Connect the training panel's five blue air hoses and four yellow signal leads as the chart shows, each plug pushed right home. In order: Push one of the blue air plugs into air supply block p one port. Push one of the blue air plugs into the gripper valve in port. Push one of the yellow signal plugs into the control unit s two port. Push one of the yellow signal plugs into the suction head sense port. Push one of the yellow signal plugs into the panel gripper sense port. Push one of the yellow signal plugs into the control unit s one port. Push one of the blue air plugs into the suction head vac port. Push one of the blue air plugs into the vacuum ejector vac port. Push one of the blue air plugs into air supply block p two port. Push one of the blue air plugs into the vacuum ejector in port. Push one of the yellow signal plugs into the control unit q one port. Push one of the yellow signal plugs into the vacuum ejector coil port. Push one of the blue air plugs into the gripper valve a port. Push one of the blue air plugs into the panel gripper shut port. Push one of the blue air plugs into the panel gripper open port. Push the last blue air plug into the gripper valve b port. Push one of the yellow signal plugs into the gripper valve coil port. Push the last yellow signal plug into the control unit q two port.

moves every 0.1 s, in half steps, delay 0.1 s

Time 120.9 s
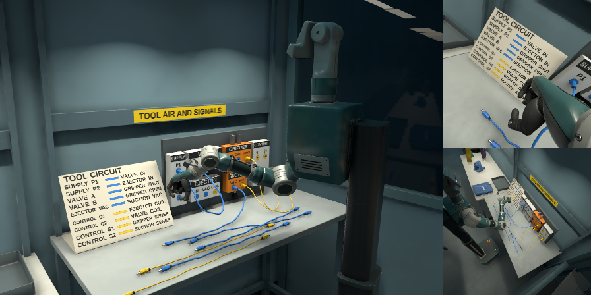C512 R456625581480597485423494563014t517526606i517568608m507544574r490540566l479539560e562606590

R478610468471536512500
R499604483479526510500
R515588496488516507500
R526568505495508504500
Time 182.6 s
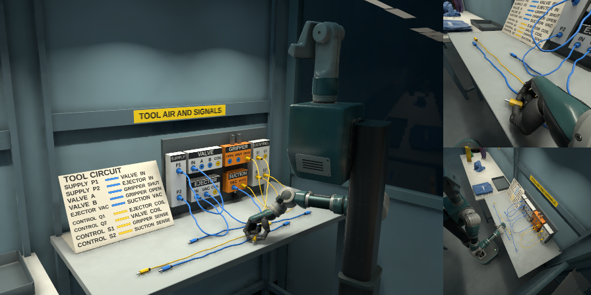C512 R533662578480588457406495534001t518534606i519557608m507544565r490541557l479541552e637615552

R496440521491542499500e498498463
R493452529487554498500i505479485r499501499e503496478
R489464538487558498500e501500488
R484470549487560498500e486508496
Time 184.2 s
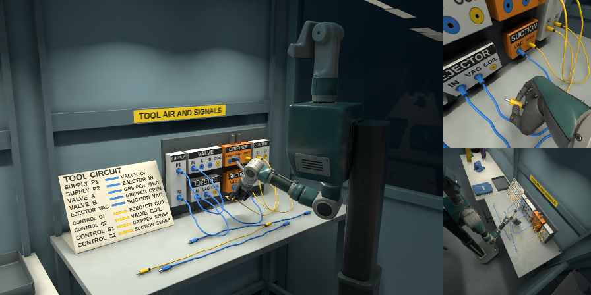C512 R510641636439579502538527588001t518534606i518556609m507545563r490542556l478542551e600622574

R474506543488554499500e429478549
R466512554491544499500e430470555
R465514561494530498500e434470545
R472512549497516498500e451476530
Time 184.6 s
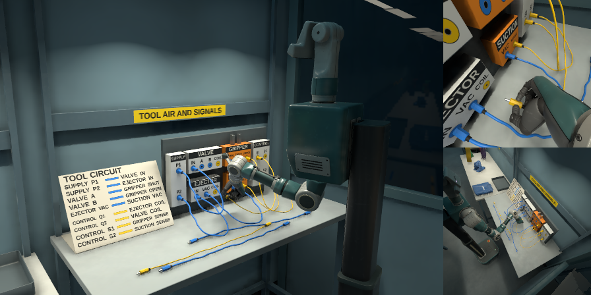C512 R505643648444581518569534564001t518534606i518556609m507545563r490542556l478542551e586617585

R483508529
R491502513
R497500505
hold
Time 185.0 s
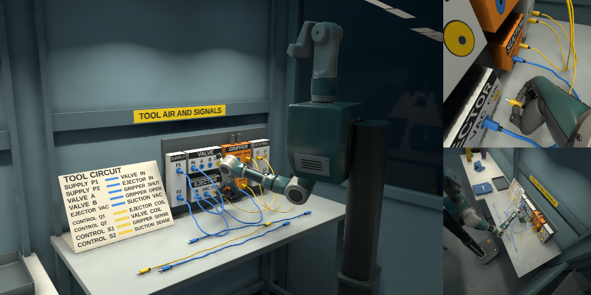C512 R500645656446582521574534558001t518534606i518556609m507545563r490542556l478542551e578614589

hold
R499498497
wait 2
R501496496
hold
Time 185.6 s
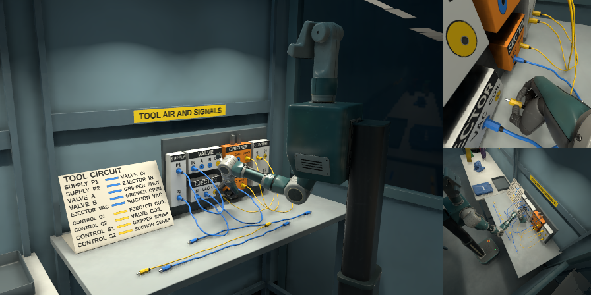C512 R500645656446582521574534558001t518534606i518556609m507545563r490542556l478542551e578613589

hold
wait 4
R493500507500502500500
R486500517
R486500517500502500500
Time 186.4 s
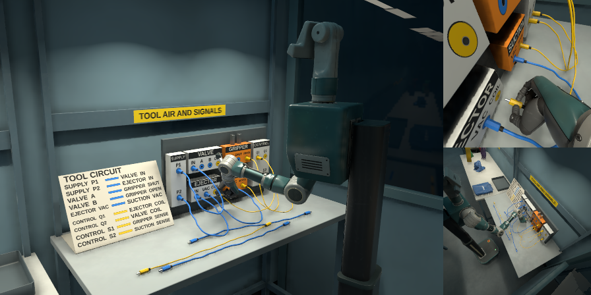C512 R500645657446582521574534558001t518534606i518556609m507545563r490542556l478542551e577613590

R492498512
R496496507
R498494503
R499492502
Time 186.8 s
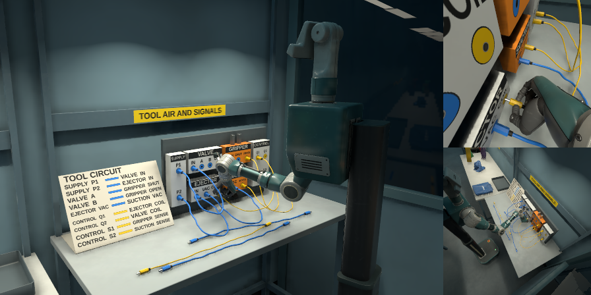C512 R497645660446582521575534557001t518534606i518556609m507545563r490542556l478542551e574611591

R499490504
hold
Rt502520488i505478484r500501500
hold
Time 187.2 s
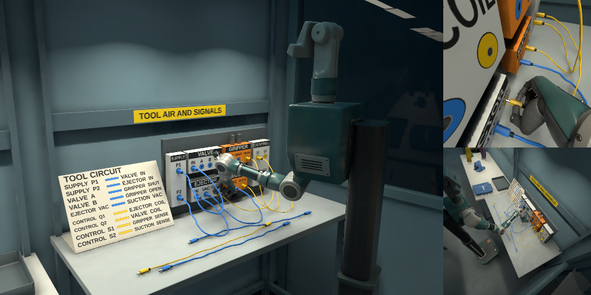C512 R497645661446582521575534557001t518534607i518557609m507545563r490542556l478542551e574611592

hold
R496492507
R489490512
R485492516
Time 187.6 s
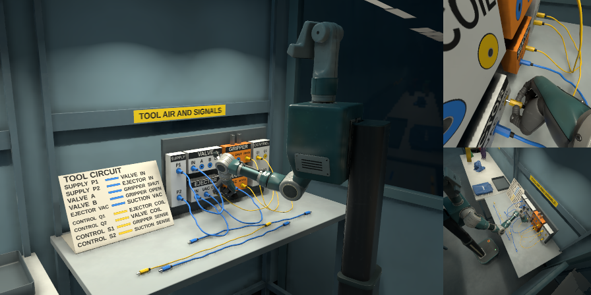C512 R497645661446582521575534557001t517534607i518556609m507545563r490543556l478542551e573610592

R483492518
R485492516
hold
Ri506478482
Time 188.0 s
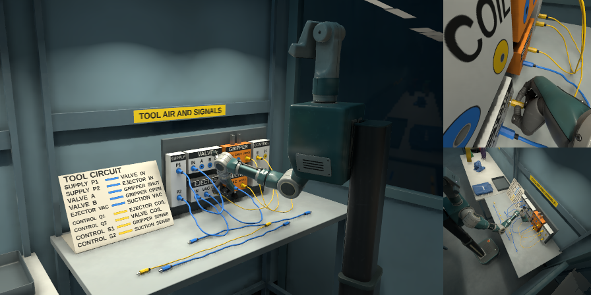C512 R496644663447582521575534557001t514535606i518557610m507545563r490543556l478542551e571609593

Rt505520488i505479484
R495494504
R501496496
R508498488
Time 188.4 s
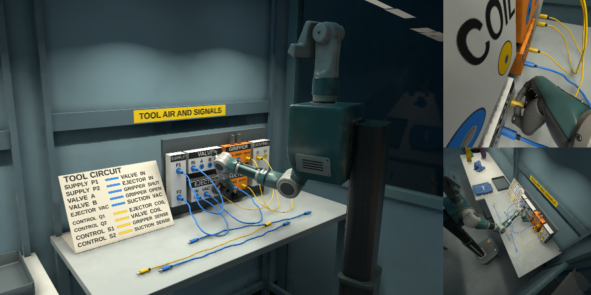C512 R495644664447582521575534557001t514535606i518557610m507545563r490543556l478542551e571609594

R508498488502500501500
hold
hold
Rt502511494i503488493
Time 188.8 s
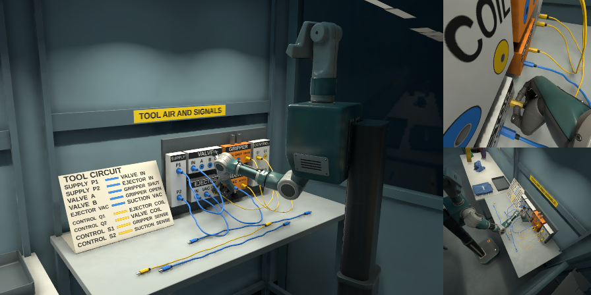C512 R496644663446581522575534557001t516534607i518557610m507545563r490543556l478542551e572610593

R503496492t499500500i500499500
R501496496t498499500i497500499
R499494497t498498499i494501498
R510484485t500498500i499502499
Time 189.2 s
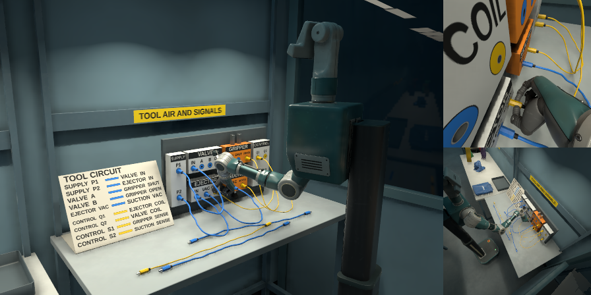C512 R496644663446581522575534557003t516533607i519558610m507545563r490543556l478542551e572610592

R523466469500496500500t500497500i500502500
R543458447503486499500t500493500i499510498m500499504r500498503l500499503e557524490
R563460427506476499500t501493501i499509498m500498507r500497504e588530484
R574468410507464500500t501497500m500498507r500498506l501498506e612530476
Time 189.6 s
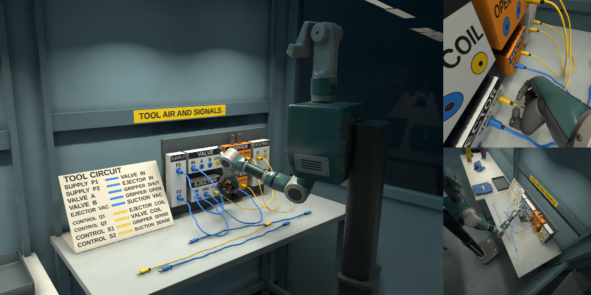C512 R502637654445581519571533563012t516527607i518565609m507544565r490542558l478541552e578613591

R576474399508456498500i500501500m499500506l500499504e626524473
R566486390509448497500m499501504l500500502e628512474
R551496387511442498500i500499500m500501503r500500502l500500502e625498477
R538506388511438498500r500500502e616488484
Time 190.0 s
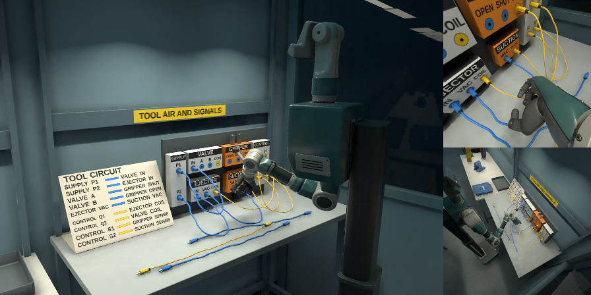C512 R517633632442581505546527585015t517526607i517568608m506543573r490540563l478540557e604618585

R527512391511438498500r500500502e605478490
R519514392511440498500r500500502l501500501e592472499
R513514393511440498500l501500501
R500518395511442498500
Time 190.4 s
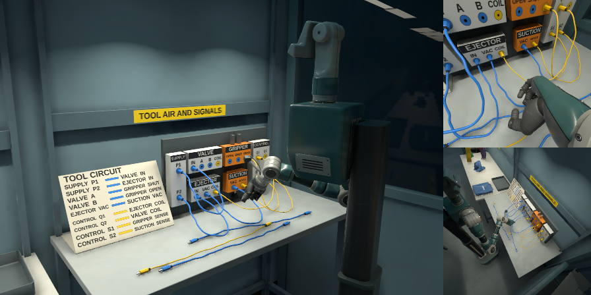C512 R523635609445583487504518598014t517526607i517568608m506544574r490540565l479539559e626614583

R485520396511444498500l500500501
R465524400508450498500
R449526406507456500500e471512505
R438526416507462500500e451520501
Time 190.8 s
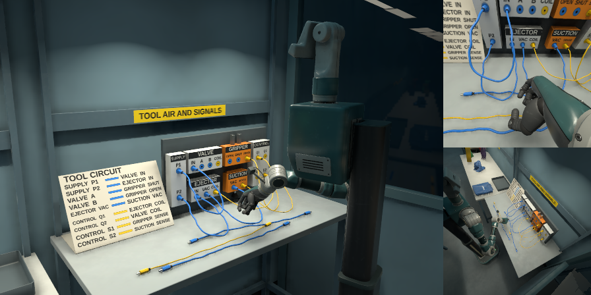C512 R519640587455585474467511594014t517526607i517568608m506544574r490540566l479539560e632612583

R433526427506468499500e440522496
R429526434506474499500e432524491
R427526440506476499500
R425526450503478499500
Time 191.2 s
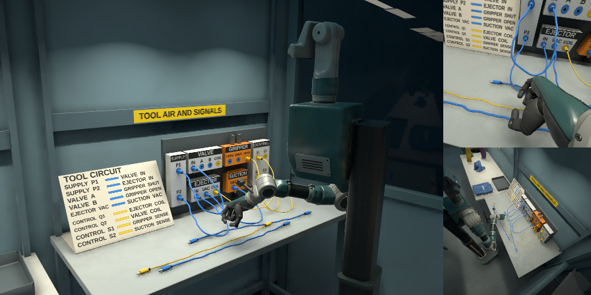C512 R505646571462587468446507584014t517526607i517568608m506544574r490540566l478539560e619617582

R424528466503480499500
R429530491503484499500
R436528517503488499500
R449524538e458490527
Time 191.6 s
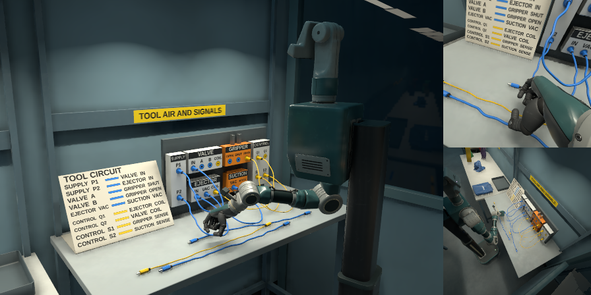C512 R489653566468588465435506576014t517526607i517568608m506544574r490540566l478539560e603620581

R461520548
R473516544
R481510533
R491506518
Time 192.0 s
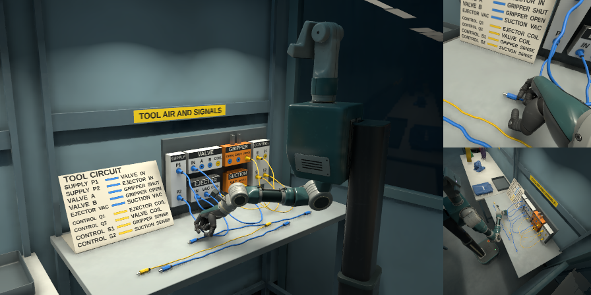C512 R481657576468588465434506575014t517526607i517568608m506544574r490540566l478539560e596618585

hold
R501498498502498501500
hold
R499500497500500500500
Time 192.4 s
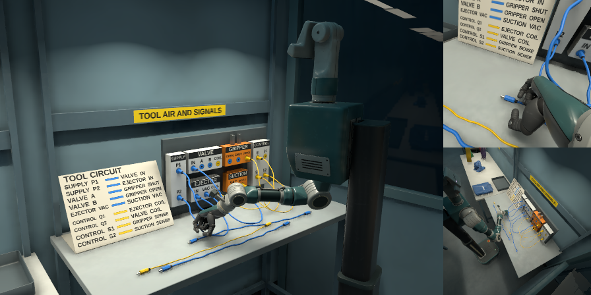C512 R480657578468588465434505575014t517526607i517568608m506544574r490540566l478539560e595617587

R499500497
hold
hold
hold
R501500498
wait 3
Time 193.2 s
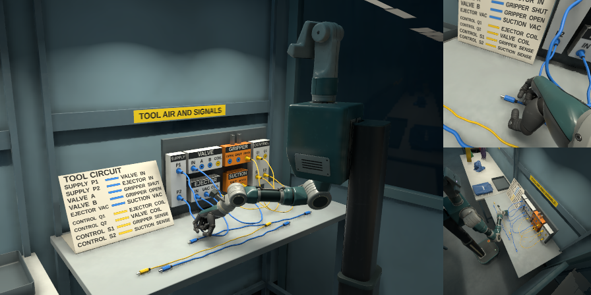C512 R480657578468588465434506575014t517526607i517568608m506544574r490540566l478539560e595617587

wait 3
R488508499
R477516499502498501500
R472520498
R479522498500498500500
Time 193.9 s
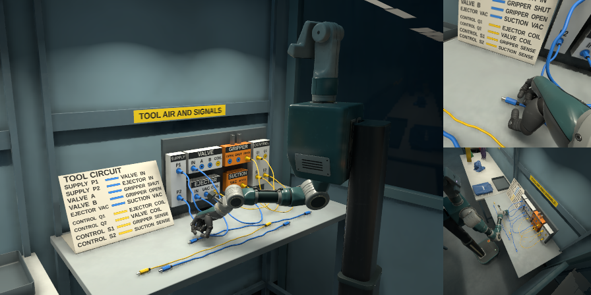C512 R477660578468588465433505574014t517526607i517568608m506544574r490540566l478539560e593617586

R489522498
R498522499
R502518497
R501516496
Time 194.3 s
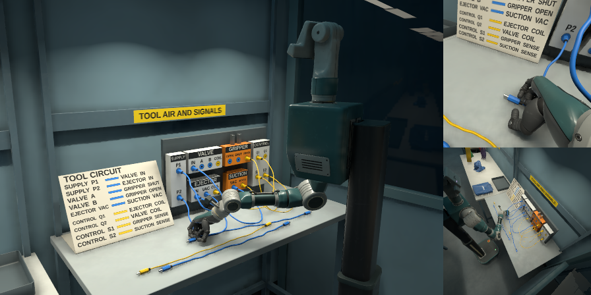C512 R475664578468588465433505574014t517526607i517568608m506544574r490540566l478539560e590618585

hold
R501508496
hold
hold
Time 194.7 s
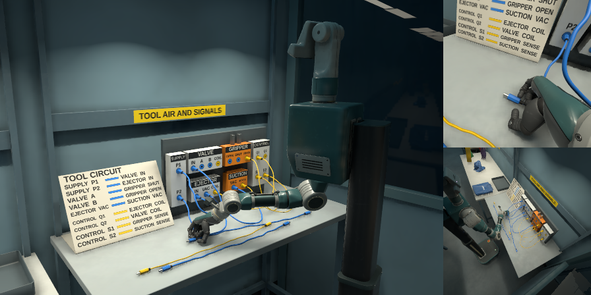C512 R475665579468588465433505574014t517526607i517568608m506544574r490540566l479539559e590618585

Rl501500500
R502506494t501505500i501495500
R502502494
R502500494i500494500
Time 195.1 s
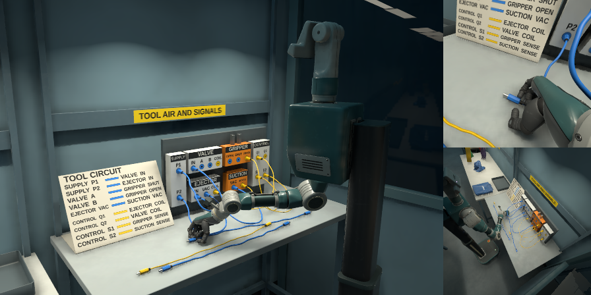C512 R475665579468588466433505574011t517528607i518565608m506544574r490540566l479539559e590618584

R502498494t500502500i499501500
hold
Rt500502499i500502499
Rt500503499
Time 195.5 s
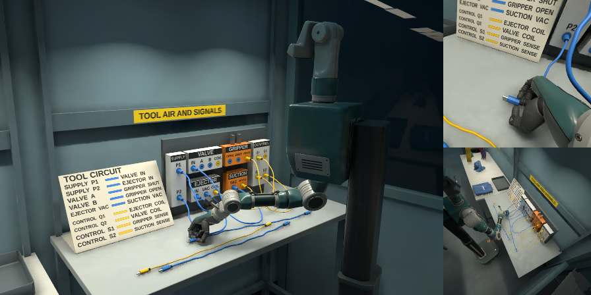C512 R475665578468588465433505574007t517532607i517565608m506544574r490540566l479539559e590618585

Rt500503500
Rt500503500
hold
Rt500501500
R501498496t500501500
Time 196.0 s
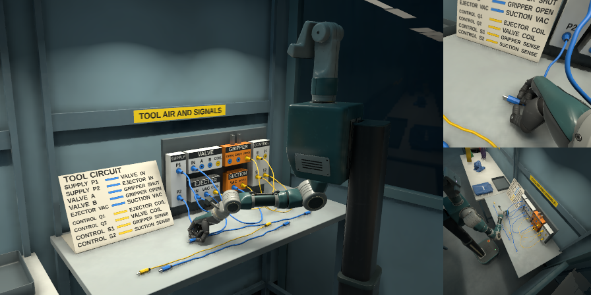C512 R475665578468588465433505574003t518536606i518565608m506544574r490540566l479539559e590618585

hold
R501498498t500501500
Rt500499499i500497499
Rt501506496i502491496m500500498r500500497l500500498
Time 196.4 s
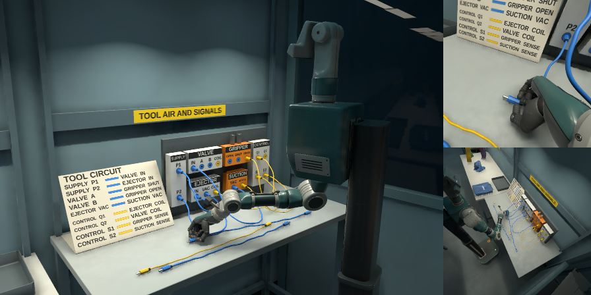C512 R475664578468588465433505574002t518537606i518565608m506544574r490540566l479539559e590618585

Rt500501500i501496500m500500501r500499500l499500500
Rt500499500i500499500m500500501
Rt501507496i501492496m500500499r500500499l500500499
R501498496t502515491i503485492m500500497r500500497l501501497
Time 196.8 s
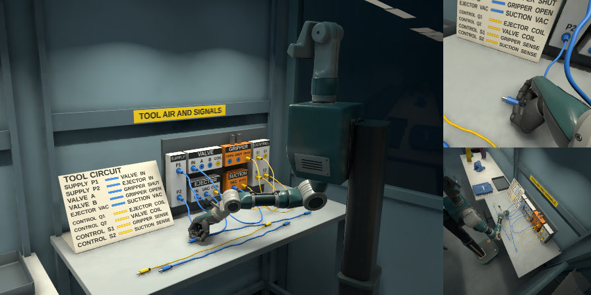C512 R475664578468588465433505574001t518536606i518562607m507543574r490540566l478539559e590618585

Rt502518488i503482489m500500497
Rt502519488i501482489m500500497r500500497l501501498
R499500497m500500497r500500497l500500498
Rm500500497l500500498
